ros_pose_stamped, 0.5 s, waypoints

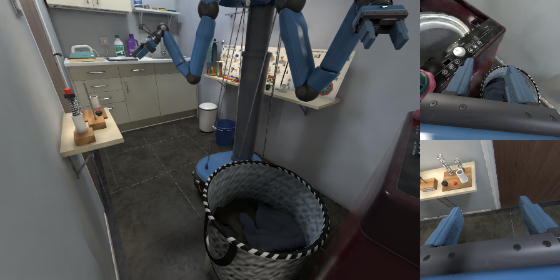R 358 -536 1050, 77 -22 -60, -28 -96 0, 94. L 335 544 1143, 79 32 -53, 37 -93 0, 54. Base. Camera 989 514 1135, -69 -53 -49, -62 78 2
right_pose: {position: {x: 0.3577, y: -0.5356, z: 1.0503}, orientation: {x: 0.886, y: -0.127, z: 0.441, w: 0.061}}
right_gripper: {position: 0.0940}
left_pose: {position: {x: 0.3353, y: 0.5437, z: 1.1434}, orientation: {x: -0.859, y: -0.164, z: -0.476, w: 0.093}}
left_gripper: {position: 0.0539}
base: {forward: 0.0000, left: 0.0000, turn_left: 0.000}

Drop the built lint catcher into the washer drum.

right_pose: {position: {x: 0.3554, y: -0.5322, z: 1.0532}, orientation: {x: 0.886, y: -0.126, z: 0.442, w: 0.063}}
left_pose: {position: {x: 0.3328, y: 0.5475, z: 1.1423}, orientation: {x: -0.859, y: -0.165, z: -0.477, w: 0.091}}
base: {forward: -0.0420, left: 0.0877, turn_left: 0.008}
